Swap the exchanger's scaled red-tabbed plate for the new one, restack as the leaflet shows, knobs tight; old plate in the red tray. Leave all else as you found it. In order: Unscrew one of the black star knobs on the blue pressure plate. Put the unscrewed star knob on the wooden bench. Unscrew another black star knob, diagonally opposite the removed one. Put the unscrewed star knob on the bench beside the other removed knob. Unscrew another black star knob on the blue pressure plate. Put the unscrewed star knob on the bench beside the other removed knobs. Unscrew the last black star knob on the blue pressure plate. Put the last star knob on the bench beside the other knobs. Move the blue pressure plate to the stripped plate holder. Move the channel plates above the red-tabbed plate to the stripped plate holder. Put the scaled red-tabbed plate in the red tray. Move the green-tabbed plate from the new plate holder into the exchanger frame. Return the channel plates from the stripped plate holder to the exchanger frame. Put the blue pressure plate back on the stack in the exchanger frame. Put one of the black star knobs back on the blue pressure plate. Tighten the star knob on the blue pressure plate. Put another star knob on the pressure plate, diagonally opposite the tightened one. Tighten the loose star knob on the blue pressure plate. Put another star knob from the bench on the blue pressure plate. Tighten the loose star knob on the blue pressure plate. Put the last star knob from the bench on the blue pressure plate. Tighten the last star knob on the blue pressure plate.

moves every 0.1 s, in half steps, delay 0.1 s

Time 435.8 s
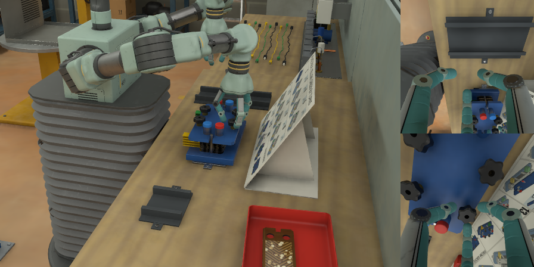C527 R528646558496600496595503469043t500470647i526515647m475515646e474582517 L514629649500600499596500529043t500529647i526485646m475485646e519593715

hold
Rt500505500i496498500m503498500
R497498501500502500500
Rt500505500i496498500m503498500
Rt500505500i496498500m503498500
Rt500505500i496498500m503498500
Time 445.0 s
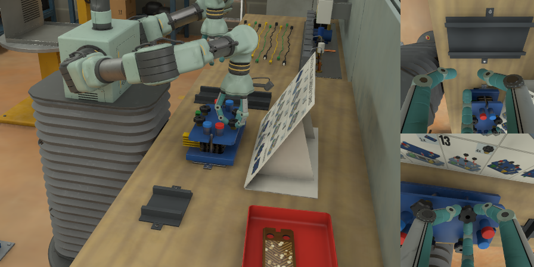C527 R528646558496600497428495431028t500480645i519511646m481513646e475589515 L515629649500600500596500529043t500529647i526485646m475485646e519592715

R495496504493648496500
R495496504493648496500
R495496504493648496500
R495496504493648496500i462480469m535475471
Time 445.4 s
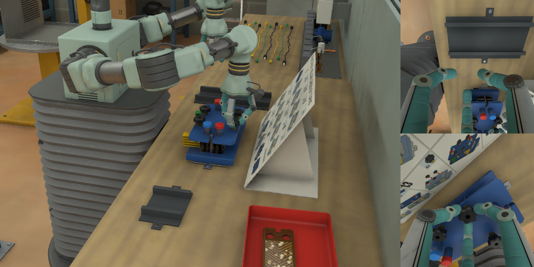C527 R528646558496600497400496497028t500480645i519510646m481513646e476591514 L514629648500600500596500529043t500529647i526485646m475485646e519592715

R495496504493648496500
R497496505493648496500
R497496505493648496500e514532504
R497496505495648497500
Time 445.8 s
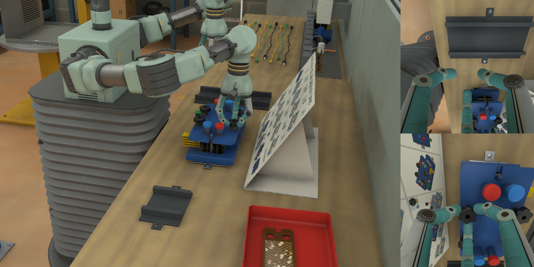C527 R528646558497600497438500579028t500479646i519510646m481513645e477596514 L514629648500600500596500529043t500529647i526485646m475485646e519592715

R497496505495648497500
R498496506495648497500
R498496506492650497500
R499496504492648497500
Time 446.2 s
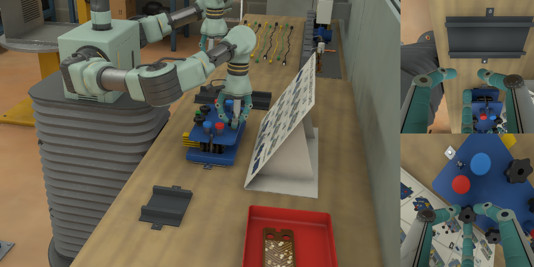C527 R527646558497600497517503598028t500479646i519510646m481512645e478601513 L514629648500600500596500529043t500529647i526485646m475485646e519593715

R499496504495642497500i462482469m534475472
R499496504497602498500
hold
R501496503498520499500
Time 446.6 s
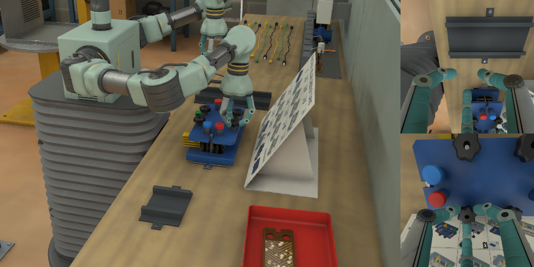C527 R527647558496600497573505568027t500479646i517511645m479511645e479605514 L514629649500600500596500529043t500529647i526485646m475485646e519593715

hold
hold
Ri465480471m537477472
R502492501t500517492i480489488m521487489
R500488500t500499500i499500500m501500500
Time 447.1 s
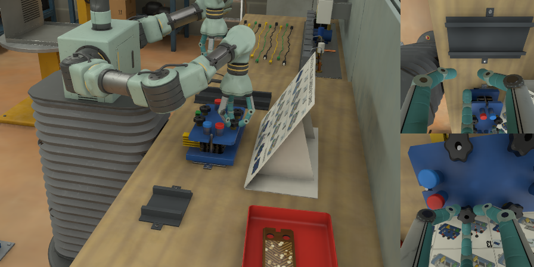C527 R527647558496600497575505566028t500479646i517511645m479510646e479605514 L514629649500600500596500529043t500529647i526485646m475485646e519593715

R500484500502486501500t500499500i501501500m499501500
R500478500502464501500t500498500i502502500m498501500
R499480502502430504500t500498499i502502499m497501499
R499486502502394504500t500496500i504502500m496503500
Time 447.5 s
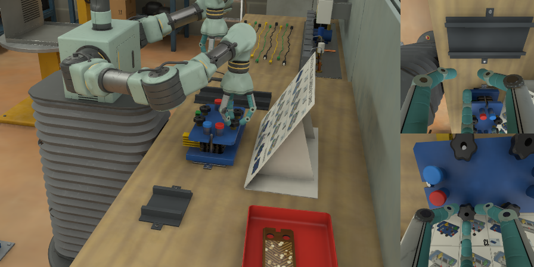C527 R528644558496600497563505577034t500475646i520513646m477511646e479602514 L514629649500600500596500529043t500529647i526485646m475485646e519593715

R497494501504370505500t500495500i505502500m497503500
R497496501507356504500
R497498501507354504500i503501501
R497498501507352504500m500501501
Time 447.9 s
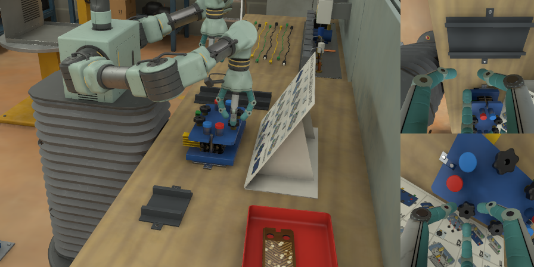C527 R528644558496600497493503600043t500470646i525515646m474514646e478597514 L514629649500600499596500529043t500529647i526485646m475485646e519593715

R497498501507352504500
R497498501507352504500
R497496501507352504500
R497496501505352503500e499484504
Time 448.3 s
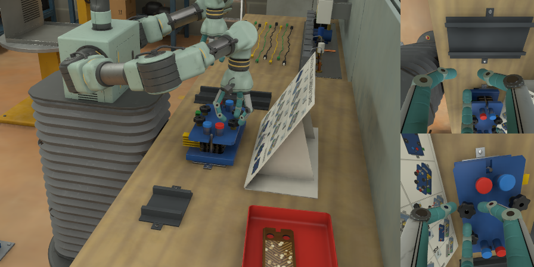C527 R528644558496600497421498562044t500470646i526515647m474515647e477592515 L514629649500600499596500529043t500529647i526485646m475485646e519593715

R497496501505350503500
R497498501505350503500
R498498499507352504500
R497498501507352504500
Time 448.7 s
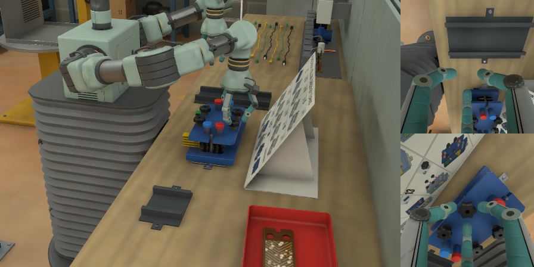C527 R528644558496600497400496493044t500470646i526515647m474515647e476590515 L514629649500600499596500529043t500529647i526485646m475485646e519592715

R498498499507352504500
R497496501505352503500
R497498501504352505500
R497496501505352503500
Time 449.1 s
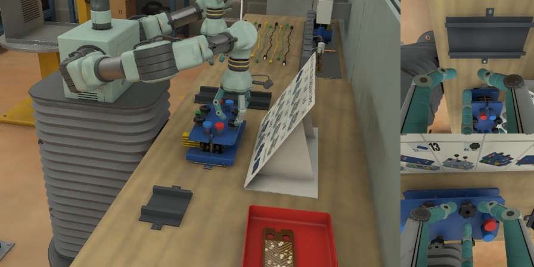C527 R528644558496600497447495415044t500470646i526515647m474515647e475586516 L514629649500600499596500529043t500529647i526485646m475485646e519592715

R497498501506352506500
R498498499507352504500
R499498502506350506500
R499502502507350504500
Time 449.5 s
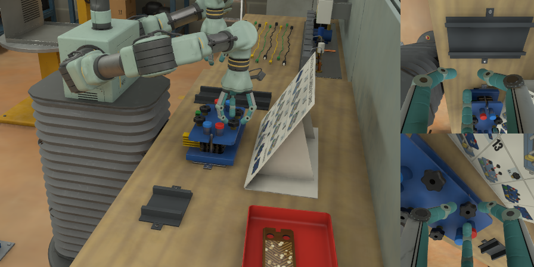C527 R528644558496600497527498404044t500470646i526515647m474515647e474583516 L514629649500600499596500529043t500529647i526485646m475485646e519592715

R499508502506350506500
R498514499507352504500
R497514501505378503500
R497508501503422502500
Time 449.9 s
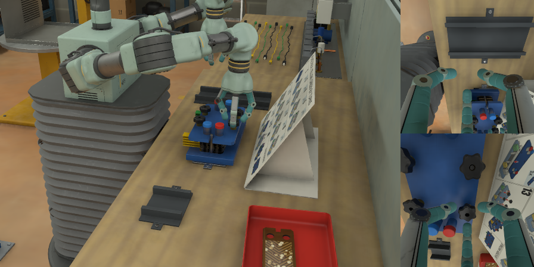C527 R528645558496600497585502447044t500470646i526515647m474515647e474582517 L514629649500600499596500529043t500529647i526485646m475485646e519592715

R497502501502464501500
hold
hold
hold
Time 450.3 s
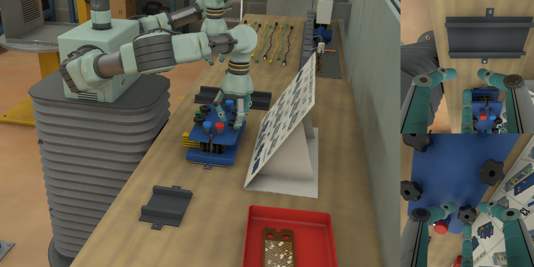C527 R528646558496600497595503469044t500470646i526515647m474515647e474582517 L514629649500600499596500529043t500529647i526485646m475485646e519592715

Rt500504500i496498500m504498500
Rt500505500i495497500m505497500
R497498501498502499500m505497500
Rt500505500i495497500m505497500
Rt500505500i495497500m501500500
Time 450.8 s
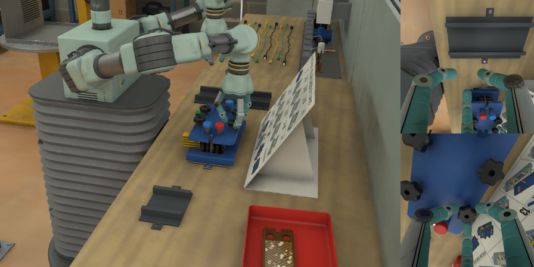C527 R528646558496600496595503469033t500475646i521512647m478513647e474582517 L514629649500600499596500529043t500529647i526485646m475485646e519592715

R497498501500504500500t500505500
R497498501498524499500t500506498i492495497m510494496
R498498499498550499500t500517491i478487486m525485485
R498498499498588496500t500523487i470483479m532480479
